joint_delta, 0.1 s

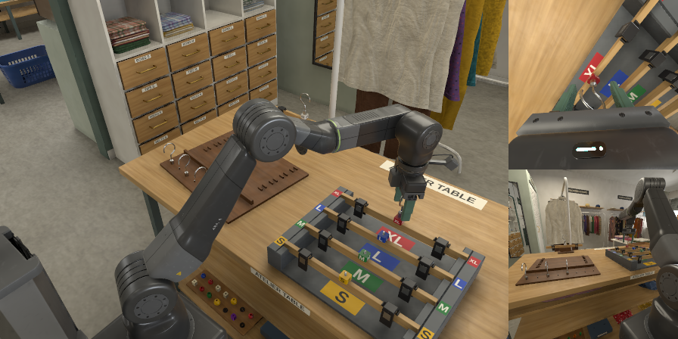R joints 25 51 44 0 86 -152, 630 -338 132, 0 0 -100, -80 -60 0, 64. Torso joints 343. Base. Camera -177 -564 834, 59 54 -59, 65 -76 -5

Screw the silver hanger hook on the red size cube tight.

R500502497500503345460
